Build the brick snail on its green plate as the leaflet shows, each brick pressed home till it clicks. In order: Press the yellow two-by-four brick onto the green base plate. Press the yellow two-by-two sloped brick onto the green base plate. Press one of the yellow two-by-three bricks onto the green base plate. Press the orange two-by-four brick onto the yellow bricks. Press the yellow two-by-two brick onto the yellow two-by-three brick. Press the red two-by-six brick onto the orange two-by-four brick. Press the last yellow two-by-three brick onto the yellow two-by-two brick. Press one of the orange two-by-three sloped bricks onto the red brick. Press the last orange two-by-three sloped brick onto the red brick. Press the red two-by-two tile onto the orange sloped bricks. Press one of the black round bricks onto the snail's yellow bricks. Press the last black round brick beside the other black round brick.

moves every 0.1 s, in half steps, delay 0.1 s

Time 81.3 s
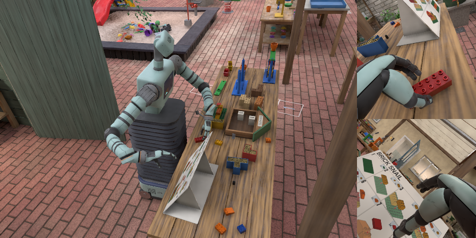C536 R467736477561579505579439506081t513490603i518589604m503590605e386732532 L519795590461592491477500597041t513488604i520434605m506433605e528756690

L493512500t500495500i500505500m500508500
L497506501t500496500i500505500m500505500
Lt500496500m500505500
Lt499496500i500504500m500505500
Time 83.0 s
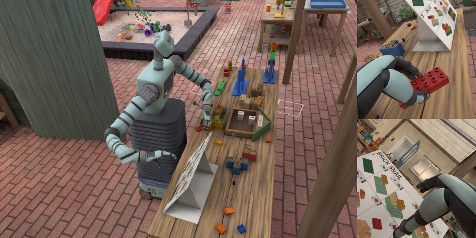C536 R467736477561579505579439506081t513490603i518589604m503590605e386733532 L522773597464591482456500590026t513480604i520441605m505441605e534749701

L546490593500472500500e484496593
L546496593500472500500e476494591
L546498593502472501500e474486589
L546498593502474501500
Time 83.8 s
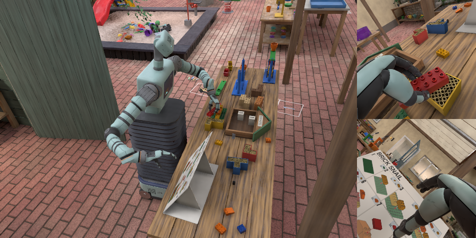C536 R467736478561579505579439506081t513490603i518589604m503590605e387732532 L543771637474591468422500563026t513480604i520441605m505441605e521741741

L548500592502472501500
L545504588502472501500
L536520573501474498500
L525536552501476498500
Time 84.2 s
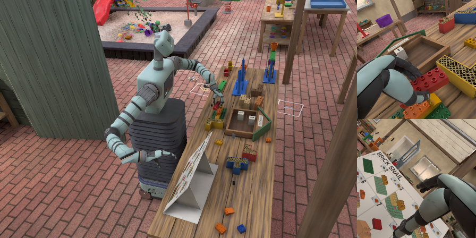C536 R467736478561579505579439506081t513490603i518589604m503590605e387732532 L554773657481591464411499545026t513480604i520441605m505441605e512733753

L511546528500482500500
L502546508500488500500
L499526502
L497506501
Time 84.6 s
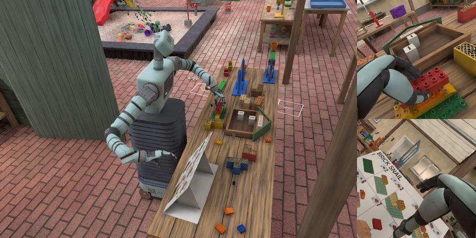C536 R468736478561579505579439506081t513490603i518589604m503590605e387733532 L556782662485591462406499534026t513480604i520441605m505441605e507739753

hold
hold
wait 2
L497506501499500497500t501477493i499511497m499512496
L496514502498502496500i499512497
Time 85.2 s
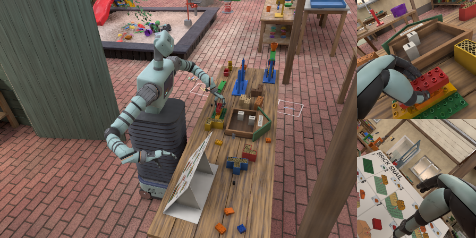C536 R468736478561579505579439506081t513490603i518589604m503590605e387732532 L556783661486591462406500534026t513480604i520441605m505441605e507740753

L496512502
L499508502
L499504502
L499500502t502479493i499510497m500511496
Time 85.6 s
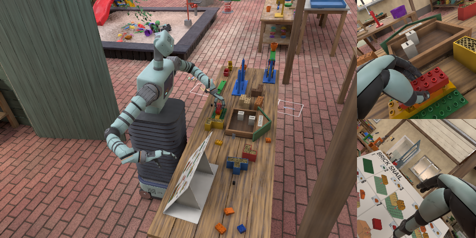C536 R467736478561579505579439506081t513490603i518589604m503590605e387732532 L556786661487591461406501535026t513480604i520442605m505442605e505741753

hold
Lt501480494m500510496
L499500502
L499506502
L497512501t501478494
L498518499
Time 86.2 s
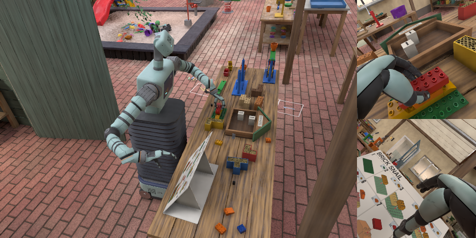C536 R467736478561579505579439506081t513490603i518589604m503590605e387732532 L556786661487591461406501535026t513480604i520442605m505442605e505741752

L498522499t501476492i499511497m500511496
L498522499t502474491i499512497m500512496
Lt502473491
Lt502471489i498513496m499513495
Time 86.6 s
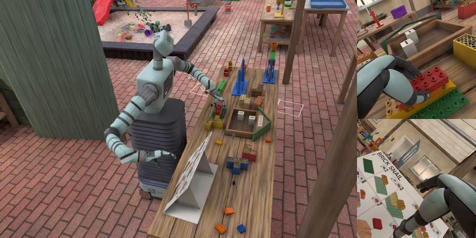C536 R467736478561579505579438506081t513490603i518589604m503590605e387732532 L556788661487591461406502535025t514480604i520442604m506442604e505742752

Li498514496m499514495
L498514499t501478493i498510498m499510497
L499506502t500492498i500504499m500504499
L498500503t500501500i500499500m500499500
L498500503t500502500
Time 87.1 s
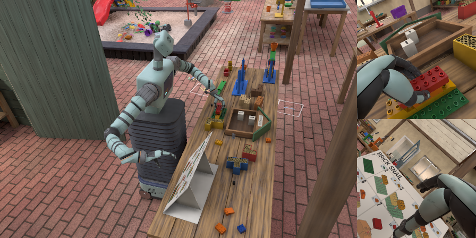C536 R467736477561579505579439506081t513490603i518589604m503590605e387733532 L556787662487591461406501535027t514481604i520441605m506441604e505742752

L498496503t500502500i500499500m500499500
L498472503t500502500i500498500m500498500
L497446501501502498500t500502500i500497500m500497500
L498436492507512497500t499506500i500494500m500494500
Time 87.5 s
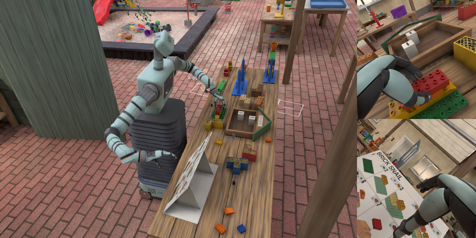C536 R467736478561579505579439506081t513490603i518589604m503590605e387732532 L556782662487591462406502535032t514484604i520438605m506439604e506738753

L495438481509524496500m500495501
L491444472512530496500t499504501m500496501
L489450463514532492500i500498501
L489456456512532491500
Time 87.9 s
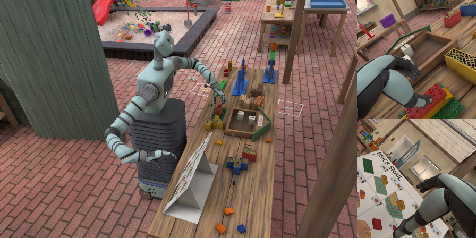C536 R468736478561579505579439506081t513490603i518589604m503590605e387732532 L554770656485595474416501554043t513489605i520433605m506434605e517730751

L488462451512532491500
L487468448511532490500
L485472447511532490500
L484474446511530490500
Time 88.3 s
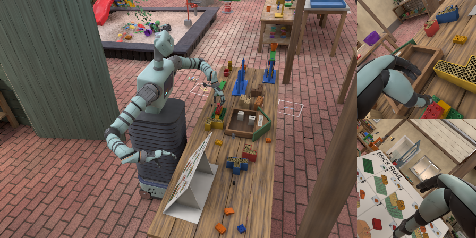C536 R467736478561579505579439506081t513490603i518589604m503590605e386732532 L552763644487598486432501573043t513489605i520433606m506433605e529729740

L485478444509530489500e541508440
L485482444507532488500
L483486443507532488500
L483490443506532487500
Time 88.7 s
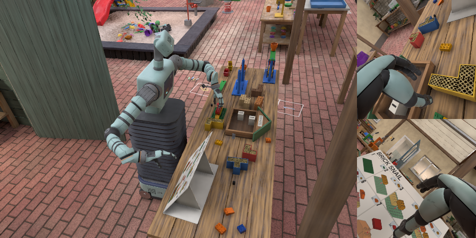C536 R467736477561579505579439506081t513490603i518589604m503590605e386732532 L549760632494600496451501587043t513489605i520433606m506433605e538730727

L483492443506532487500
L482496445507530485500
L482500445504530486500
L483504443502532485500
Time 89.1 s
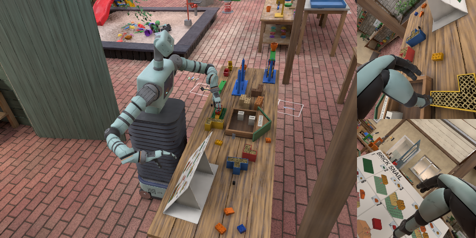C536 R467736477561579505579439506081t513490603i518589604m503590605e386732532 L545759619504600501474500596043t513489605i520433606m506433605e543730713

L482506445502532485500
L483512447502530485500
L484516449500530484500
L484520449498532485500
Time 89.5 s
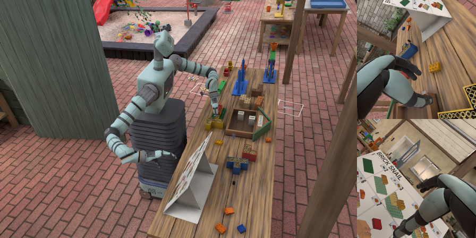C536 R467736477561579505579439506081t513490603i518589604m503590605e386732532 L542763606516599501498500600043t513489605i520433606m506433605e544732700

L484526453498532485500
L485530456498532485500e487528460
L486534457497532486500
L487536460495530485500
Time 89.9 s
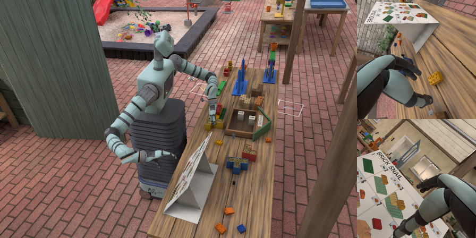C536 R467736477561579505579439506081t513490603i518589604m503590605e386732532 L540770595526596494523500597043t513489605i520433606m506433605e542738691

L489536461495530485500
L490538462493532484500
L493540465492530486500
L501542475493526489500
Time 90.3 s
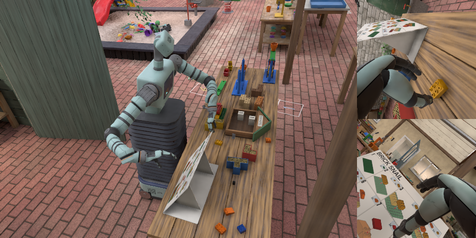C536 R467736477561579505579439506081t513490603i518589604m503590605e386732532 L538779585534592483545500589043t513489605i520433606m506433605e539742685

L508538484495518492500
L505522491499510495500
hold
L498498503498500499500
